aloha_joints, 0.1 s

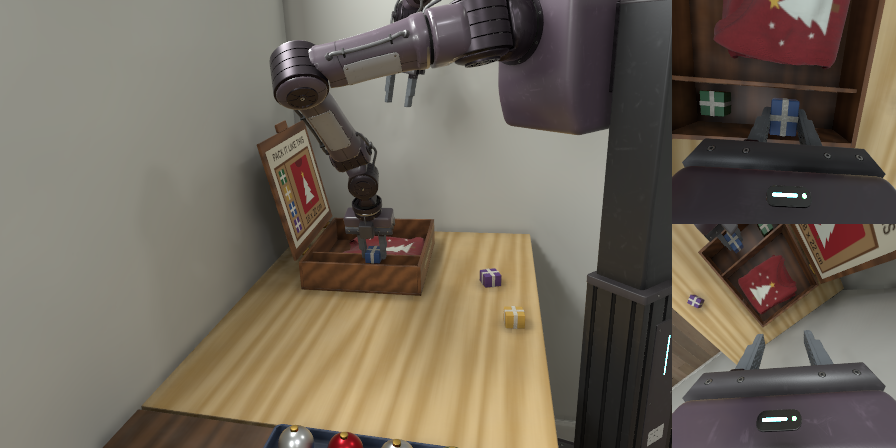R joints 117 2 -112 69 -69 29 -126, 574 43 421, 12 13 -98, 95 26 15, 56. L joints 75 60 -120 105 -33 -15 81, 417 238 88, 20 -20 -96, -70 -71 0, 36. Torso joints 850. Base. Camera -635 876 604, 84 -43 -33, -48 -88 -8
[1.316, 1.054, -2.091, 1.837, -0.574, -0.269, 1.417, 0.32, 2.038, 0.037, -1.957, 1.204, -1.211, 0.501, -2.199, 0.51, 0.850, 0.000, 0.000, 0.000]

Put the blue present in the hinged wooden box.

[1.316, 1.045, -2.087, 1.832, -0.577, -0.269, 1.423, 0.31, 2.038, 0.038, -1.956, 1.204, -1.211, 0.501, -2.198, 0.51, 0.850, 0.000, 0.000, 0.000]
